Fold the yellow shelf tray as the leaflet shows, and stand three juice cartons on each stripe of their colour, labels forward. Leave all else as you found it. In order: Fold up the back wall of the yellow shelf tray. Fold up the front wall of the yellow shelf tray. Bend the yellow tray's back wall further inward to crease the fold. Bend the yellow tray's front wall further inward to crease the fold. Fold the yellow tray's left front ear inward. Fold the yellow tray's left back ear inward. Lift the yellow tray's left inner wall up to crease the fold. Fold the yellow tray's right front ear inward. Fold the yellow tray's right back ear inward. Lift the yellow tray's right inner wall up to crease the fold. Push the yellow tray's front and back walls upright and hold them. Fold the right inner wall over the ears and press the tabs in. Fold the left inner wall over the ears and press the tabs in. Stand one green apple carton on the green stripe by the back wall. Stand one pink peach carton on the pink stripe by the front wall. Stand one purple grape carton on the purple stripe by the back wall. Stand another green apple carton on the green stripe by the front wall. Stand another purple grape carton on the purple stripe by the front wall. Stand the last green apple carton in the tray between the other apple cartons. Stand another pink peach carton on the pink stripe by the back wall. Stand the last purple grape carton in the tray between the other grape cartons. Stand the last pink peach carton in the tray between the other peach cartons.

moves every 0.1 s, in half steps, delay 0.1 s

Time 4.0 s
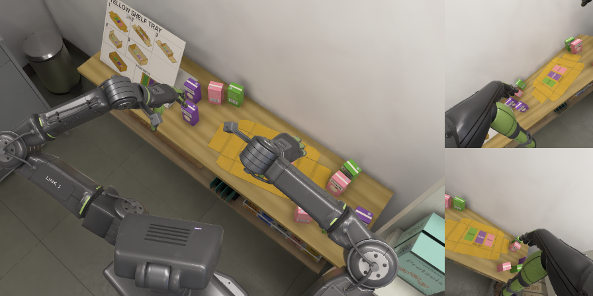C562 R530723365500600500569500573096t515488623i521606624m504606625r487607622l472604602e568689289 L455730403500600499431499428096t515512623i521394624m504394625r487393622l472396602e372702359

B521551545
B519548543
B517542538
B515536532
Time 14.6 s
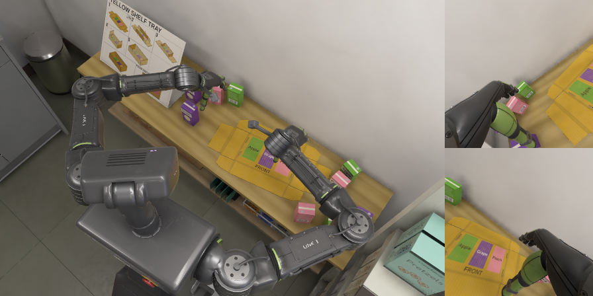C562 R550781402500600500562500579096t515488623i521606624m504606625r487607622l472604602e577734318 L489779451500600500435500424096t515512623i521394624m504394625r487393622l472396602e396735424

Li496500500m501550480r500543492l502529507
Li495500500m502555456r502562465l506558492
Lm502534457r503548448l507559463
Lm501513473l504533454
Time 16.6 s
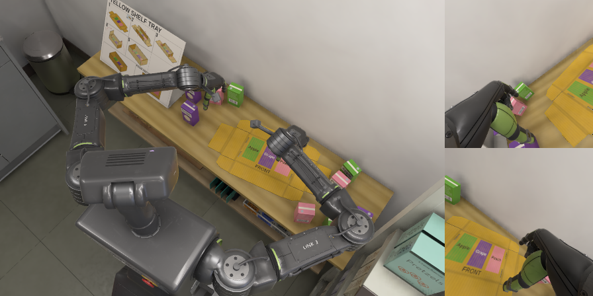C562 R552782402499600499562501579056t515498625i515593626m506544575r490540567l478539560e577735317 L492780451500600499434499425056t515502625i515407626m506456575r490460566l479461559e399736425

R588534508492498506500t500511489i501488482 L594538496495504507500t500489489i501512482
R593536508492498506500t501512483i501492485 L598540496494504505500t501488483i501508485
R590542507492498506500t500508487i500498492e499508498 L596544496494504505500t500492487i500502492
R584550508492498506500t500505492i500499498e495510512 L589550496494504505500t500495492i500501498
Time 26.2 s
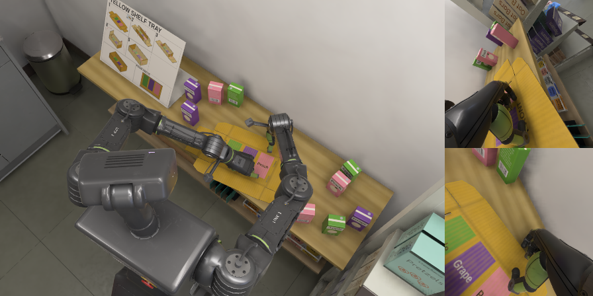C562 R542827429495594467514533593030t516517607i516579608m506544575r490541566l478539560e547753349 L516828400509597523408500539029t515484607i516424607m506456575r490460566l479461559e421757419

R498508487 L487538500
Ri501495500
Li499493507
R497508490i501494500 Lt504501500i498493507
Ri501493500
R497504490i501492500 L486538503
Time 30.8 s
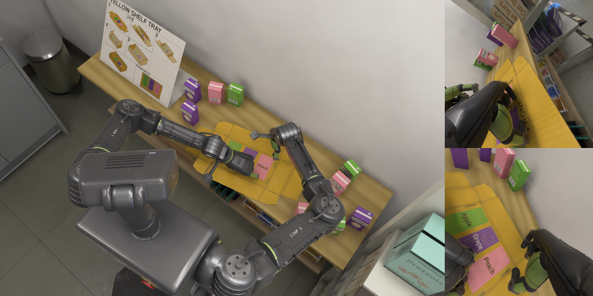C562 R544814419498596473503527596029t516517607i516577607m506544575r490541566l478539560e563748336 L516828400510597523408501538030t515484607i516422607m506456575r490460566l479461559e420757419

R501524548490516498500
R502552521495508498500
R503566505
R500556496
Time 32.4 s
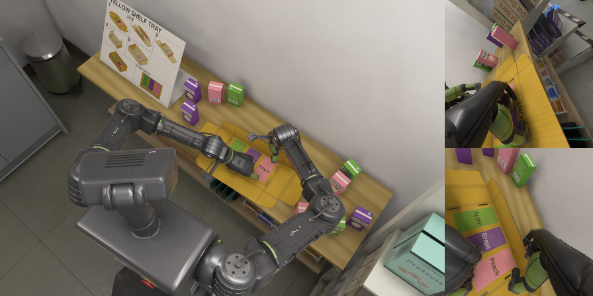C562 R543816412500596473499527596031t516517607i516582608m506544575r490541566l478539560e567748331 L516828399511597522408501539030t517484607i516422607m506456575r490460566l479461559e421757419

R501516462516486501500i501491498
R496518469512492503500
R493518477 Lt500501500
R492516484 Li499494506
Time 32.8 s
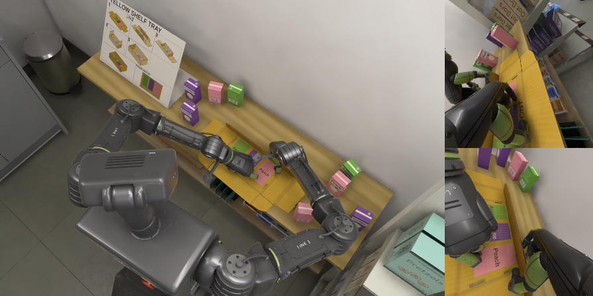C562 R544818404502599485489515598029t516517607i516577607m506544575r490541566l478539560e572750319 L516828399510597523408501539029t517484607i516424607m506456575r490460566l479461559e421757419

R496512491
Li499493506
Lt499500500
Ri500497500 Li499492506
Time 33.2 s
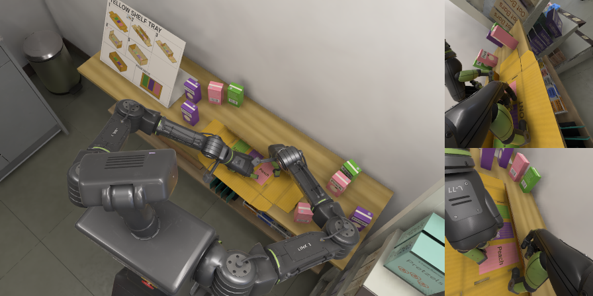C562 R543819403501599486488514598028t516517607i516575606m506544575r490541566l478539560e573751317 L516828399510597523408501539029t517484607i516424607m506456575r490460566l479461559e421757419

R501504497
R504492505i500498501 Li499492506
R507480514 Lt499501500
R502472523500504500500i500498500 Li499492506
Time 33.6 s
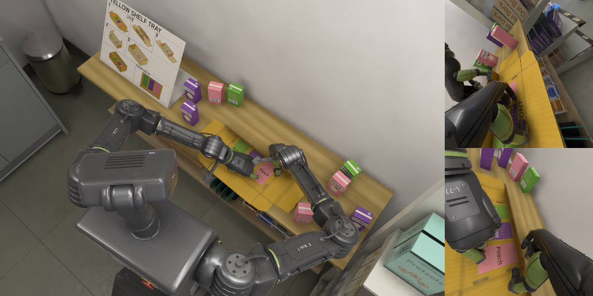C562 R544818403501599485488515598028t516517607i516576608m506544575r490541566l478539560e573751318 L516828399510597523408501539028t517483607i516423607m506456575r490460566l479461559e420757419

R497470526500510500500 L486532509
R492470524500512500500 L490512507503500510500t499501500i499491506
R488472517500504500500i500500499 L490490503503498510500t499501500
R478480506503484501500i500502500 L489472496500486504500
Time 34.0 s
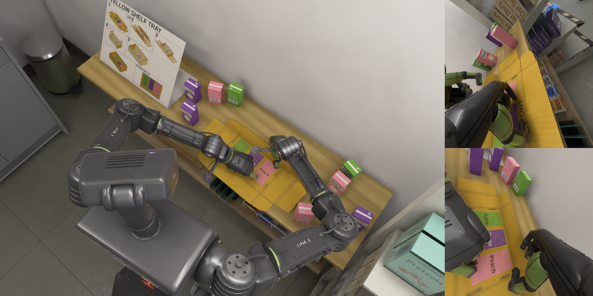C562 R543811408500599486495514599027t516517607i516574607m506544575r490541566l478539560e572748321 L515828399508597523408499539031t516484607i515420610m506456575r490460566l479461559e420756419

R466488499505466502500i500503500 L486464489496470497500i500497501
R461490492508460503500e502494499 L474472484494454492500i500505497
R461490492508460503500 L466488481491442491500t501500500i501507495
R462490494508460503500 L463494484488438490500i501506496
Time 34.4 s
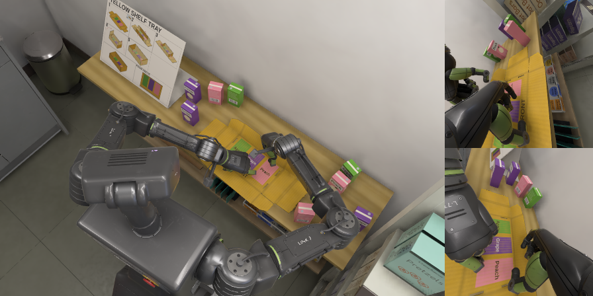C562 R536809409502599490470510595029t516517607i516577607m506544575r490541566l478539560e572747322 L511822397505598520401503513032t515484607i515418611m506456575r490460566l479461559e415760418

R463492498506460504500t499495505i498507509 L464496486490436489500
R468498498506460504500t500490514i499517518 L464498486490436489500e476550465
R473504500506460504500t498481517i499520516 L465498484490438489500e483546466
R478510500506460504500t500483511 L465498484490438489500e488548461
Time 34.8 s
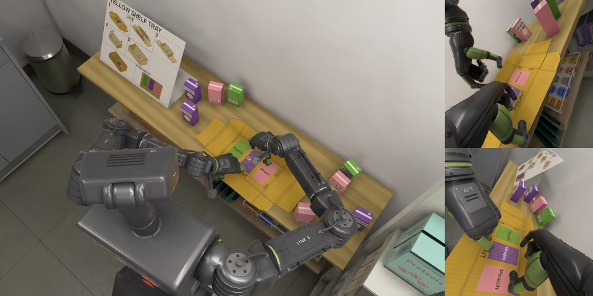C562 R529808408502600496443505582043t516509617i514591622m506544575r490541566l478539560e571748323 L503822394505599514407510465030t516484607i516422608m506456575r490460566l479461559e407772411

R486520503504460503500t501490504 L467498483490440489500e493546459
R496532506503460501500t500496500 L473496486491450491500e498534468
R503538510502464499500 L480498492495464494500
R504532509500472500500 L490500494
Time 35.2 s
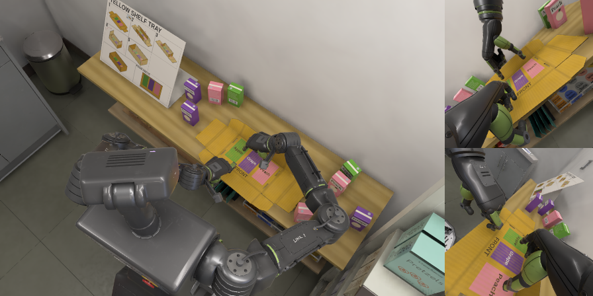C562 R527814410501600498421502561061t515496625i515599626m506544575r490541566l478539560e568752327 L496821392508599509430512430030t516484607i516422608m506456575r490460566l479461559e405781403

R504520505500482500500t500499500 L496498497500496500500
R502510499
R499500498502498499500
hold
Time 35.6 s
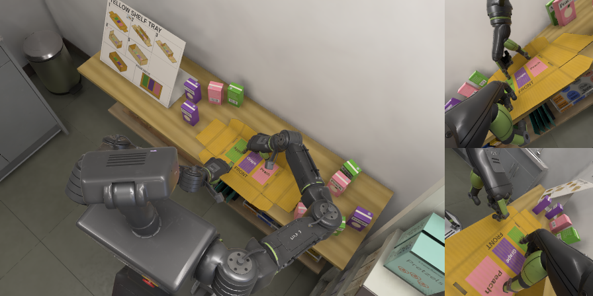C562 R528818411501600499415502552062t515494624i515599626m506544575r490541566l478539560e564755330 L496821391508599509434512426030t516484607i516422608m506456575r490460566l479461559e405783401

hold
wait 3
R498496496
hold
hold
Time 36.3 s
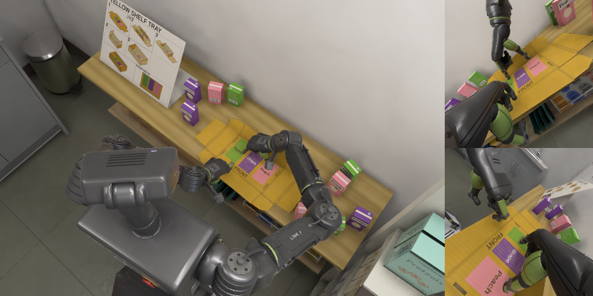C562 R527818411501600499415502552062t515494624i515599626m506544575r490541566l478539560e564755330 L496821391508599509433512427030t516484607i516422608m506456575r490460566l479461559e405783401

R502498495500506500500 L500500504500506500500
R505498491500514500500 L499500512500514500500
R508498485500524500500 L499500521500524500500
R511498481500532500500 L501500524500530500500
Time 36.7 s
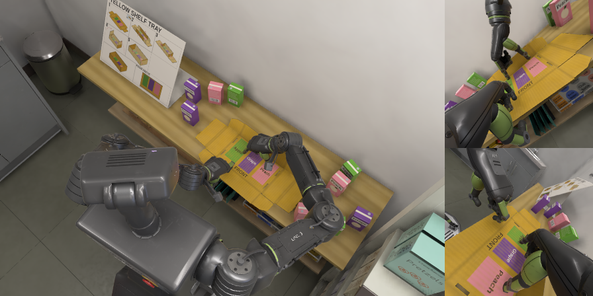C562 R528818410501600499418502556062t515494624i515599626m506544575r490541566l478539560e566755328 L496822393508599509430512430030t516484607i516422608m506456575r490460566l479461559e403782402

R510500484500528500500 L499500521500526500500
R505498488500518500500 L498500514497518499500
R502498495500510500500
L499498503500502500500
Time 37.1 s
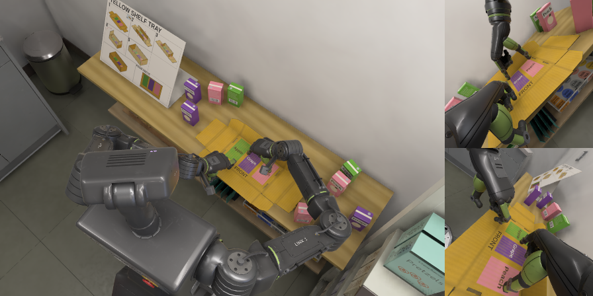C562 R530818407501600499430502571062t515494624i515599626m506544575r490541566l478539560e569754322 L496822397510599506418511444030t516484607i516422608m506456575r490460566l479461559e398776407

hold
hold
hold
R501498497 L501498497
R505498497 L505498497 B499502501
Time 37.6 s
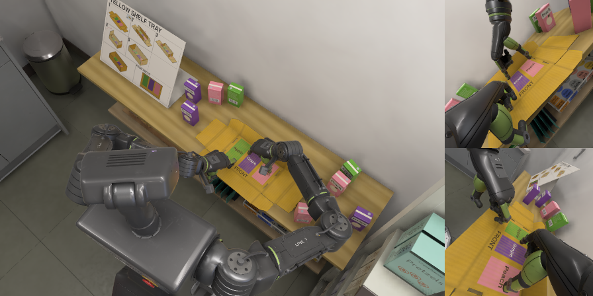C562 R530818407501600499431502572062t515494624i515599626m506544575r490541566l478539560e569754322 L496822398510599506417511445030t516484607i516422608m506456575r490460566l479461559e398775407

R510498497 L510498497 B498504501
R513498496 L513496498 B496506501
R518496496 L517498498 B495507502
R522496496500502500500 L521498497502502499500 B494508503
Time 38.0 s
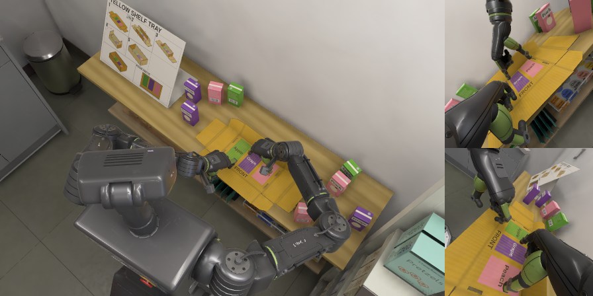C562 R531818407501600499431502572062t515494624i515599626m506544575r490541566l478539560e568754321 L497822398510599506417511445030t516484607i516422608m506456575r490460566l479461559e398776407

R525498497e505492497 L525498497 B494510503
R529500495 L530498497500502500500 B493511503
R532498498499502498500 L530498499e533498504 B492512503
R533496495 L532498498e533496504 B491512504
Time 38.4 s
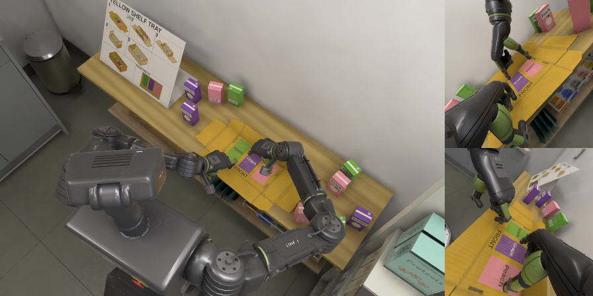C562 R531818407501600498431502572062t515494624i515599626m506544575r490541566l478539560e564753321 L497822397509599506417511445030t516484607i516422608m506456575r490460566l479461559e398777406

R535496494 L534498497500502500500 B491513504
R535498494500502500500 L534498497 B492513504
R533498495 L534498497 B492513504
R531498496500502500500 L532498498499502498500 B492512504
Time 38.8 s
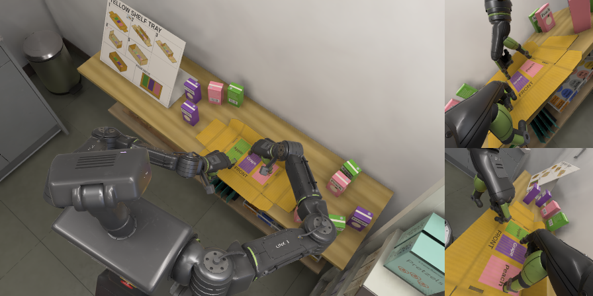C562 R531818407501600498431502572062t515494624i515599626m506544575r490541566l478539560e558752320 L496822397509599506417511445030t516484607i516422608m506456575r490460566l479461559e398777406

R531498496 L530498499 B492511503
R529498495 L528498498502502499500 B493510503
R524498495500502500500 L525498497 B494510503
R521498497 L521498497 B495509502
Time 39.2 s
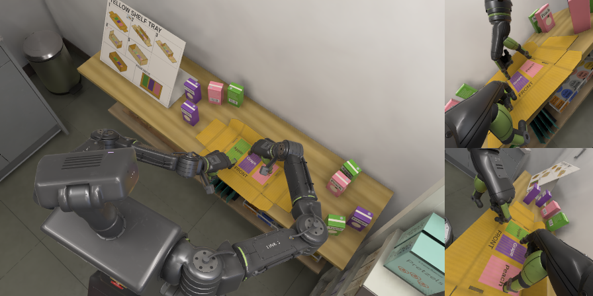C562 R531818407501600498431502572062t515494624i515599626m506544575r490541566l478539560e553753319 L497822397510599506417512445030t516484607i516422608m506456575r490460566l479461559e397778404

R517498498 L515496499 B495507502
R512498497 L511496499 B496505502
R507498496 L508498498
B499501500
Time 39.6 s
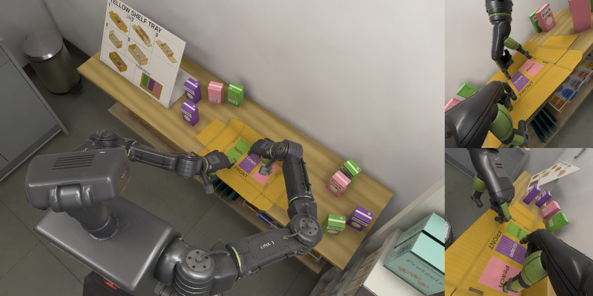C562 R530818407501600498431502572062t515494624i515599626m506544575r490541566l478539560e549753319 L496822397510599506417512445030t516484607i516422608m506456575r490460566l479461559e396778403

hold
hold
hold
hold
Re495512503 L497498499
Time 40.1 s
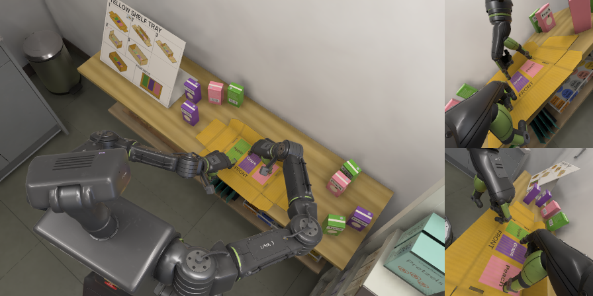C562 R531818407501600498431502572062t515494624i515599626m506544575r490541566l478539560e549753319 L497822397510599507417512445030t516484607i516422608m506456575r490460566l479461559e397778402

Re490526498
Re486534498
Re484534499
R497498499e482534500
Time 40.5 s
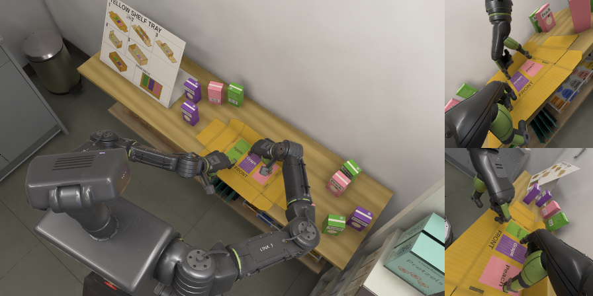C562 R531818407501600498431502572062t515494624i515599626m506544575r490541566l478539560e547757318 L496822397510599507417512445030t516484607i516422608m506456575r490460566l479461559e397778402

Re480534501
hold
hold
hold
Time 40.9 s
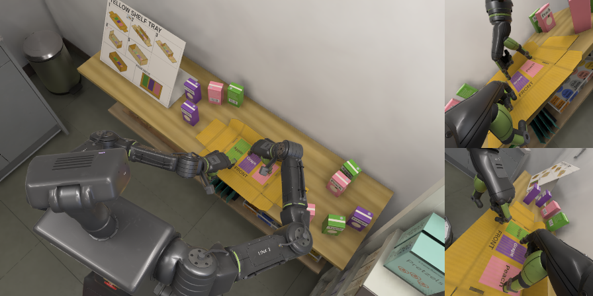C562 R530818407501600498431502572062t515494624i515599626m506544575r490541566l478539560e544763318 L496822397510599507417512445030t516484607i516422608m506456575r490460566l479461559e397778402

R507498479504516498500t500506500i500497500 L500490513498502501500t499504505i499495507
R516500459510532497500t500510498i500491500e519514426 L503480530499504503500t500508513i499486517
R523504442514544497500t500511495i500491498 L508468552498504505500t499517516i499483516
R526504434514550497500t500511489i500492493 L509460569495506507500t499516512i500488509
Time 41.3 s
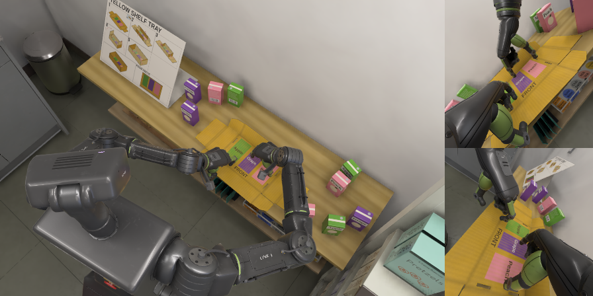C562 R533818403502600501440500580054t515500624i515594626m506544575r490541566l478539560e546764310 L497820400509599506416511446037t516488613i515415617m506456575r490460566l479461559e397776404

R528504431514554497500t501512484i501490484 L512454583495508507500t500511505i500493502
R525504432516556497500t500505491i501490484 L513454587495510507500t500505501
R522504431516554497500t500505492i500497492 L521456588495508507500t500503500
R523504433516554497500t499500498i499500499 L530464585496506506500
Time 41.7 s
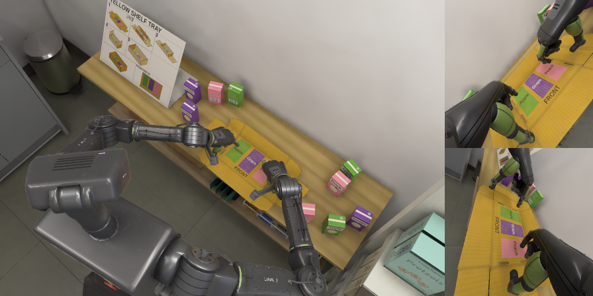C562 R539820388507599511476491597033t516514610i516579611m506544575r490541566l478539560e550764285 L500811417503600502413503451060t516504625i515400626m506456575r490460566l479461559e400765411

R526510434514552497500t500506498i500497501m500500498r500500499l501501499 L547476582e562458503
R525516441512548497500t500501499i501498497m500500499r500499500l501500500 L555492576
R516524463507532496500t501505500i501495499m500500499r500500499l501500499 L550510562
R504530485t500508498i501491497m500500497r500500497l500500498 L541526547
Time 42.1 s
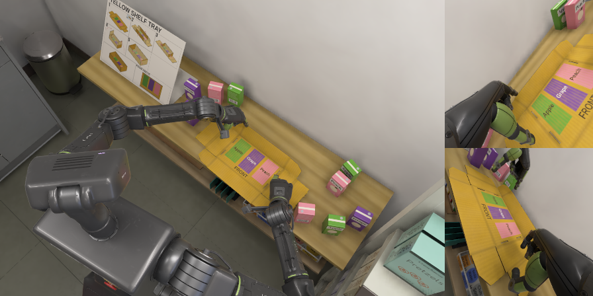C562 R545822374515597518513480597028t516518607i516577610m506544573r490540565l479539559e545766268 L510807435500600499411500454063t515506625i515400626m506456575r490460566l479461559e412756412

R498530496502502499500t500499499i500501499m500500501r500500501l500500501 L519536526
R497526499t500496500l500500501 L502540504502500499500
R496512500r500500502 L494528496
hold
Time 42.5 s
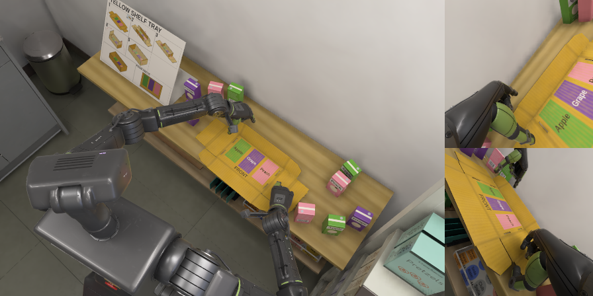C562 R546828373516597520518477596025t516519606i516575607m506544574r490540566l479539559e542770266 L516814442500600499411500454063t515506625i515400626m506456575r490460566l479461559e422757407

Rt501497500
R498506496t500496500
R497506499t501496500 L498498496
R496502506t501495501 L491498491
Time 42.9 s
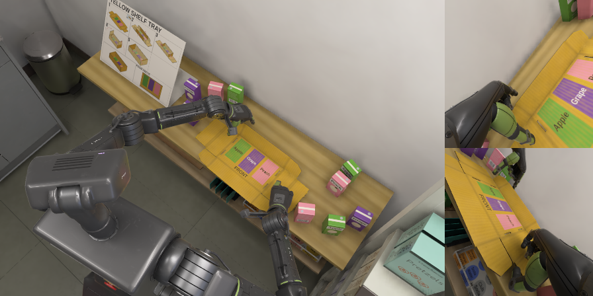C562 R546828373516597519518478596027t515519606i516577607m506544574r490540566l479539559e542770266 L515815442500600500411500454063t515506625i515400626m506456575r490460566l479461559e422757407

R496500515 L484498486
R501502524500492500500 L475498485500492500500
R506502530500484500500t502498500 L469498491500486500500
R513502531500480500500t502499500 L466500494500482500500
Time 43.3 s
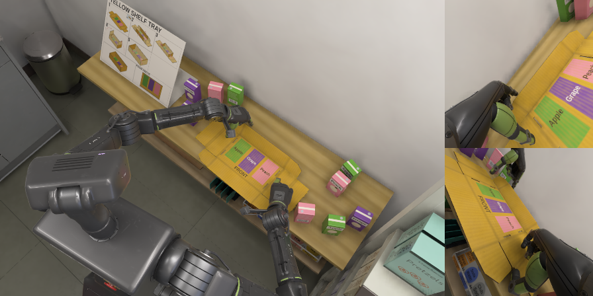C562 R546828376516597519516478596031t515515607i516577607m506544574r490540566l479539559e542770269 L513815439500600500412500452063t515506625i515400626m506456575r490460566l479461559e417759408

R513502531500476500500 L466500494500478500500
R513504531500476500500t501501499 L465498493500478500500e469506509
R513504531502478499500t500501499 L465498493499478498500e471504510
R509504527502480499500t500501499 L469498495500480500500
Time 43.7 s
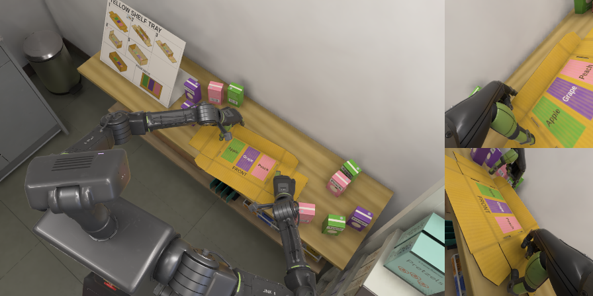C562 R548828383512597521500479598031t517514607i516577607m506544574r490540566l479539559e547766277 L505815438500600500421500439063t515506625i515400626m506456575r490460566l479461559e410761410

R506498522502484499500t499501499 L476494496498484501500
R504484509 L487474502
R501464502500494500500t498496504i499505507 L496456500500498500500
R487452511496482500500t499488514i499515517 L487456473
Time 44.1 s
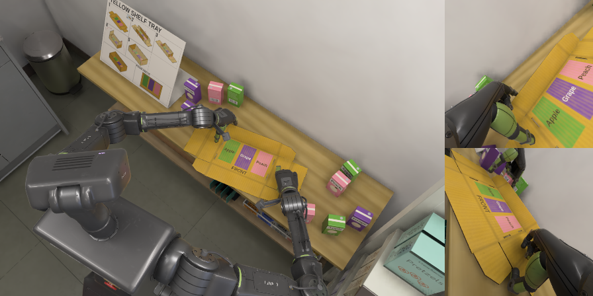C562 R550827388510597523490478597029t517517607i516577607m506544574r490540566l479539559e550762282 L501814438500600500429500430063t515506625i515400626m506456575r490460566l479461559e406762411

R472456525490468498500t498478517i499518517 L471472441t500494500i501503500
R458470543486454498500t498481512 L465492419500498500500t500490499i501509500
R451486555484444499500t502490504i501506502 L470512406502498499500t500489496i500510498
R448492559484440499500t500498500 L486528402505496496500t500490490i500509492e495534480
